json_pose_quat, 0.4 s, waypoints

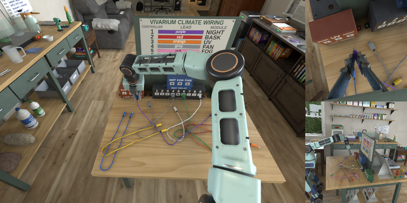R 624 253 97, 35 0 -94, 0 -100 0, 12. Base. Camera 2 138 668, 72 3 -70, 4 -100 0
{"arm": {"position": [0.624, 0.253, 0.097], "rotation": [0.001, -0.984, 0.001, -0.180], "gripper": 0.012}, "base": [0.000, 0.000, 0.000]}

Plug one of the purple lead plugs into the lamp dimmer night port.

{"arm": {"position": [0.664, 0.256, 0.071], "rotation": [0.002, -0.982, -0.001, -0.188], "gripper": 0.000}}
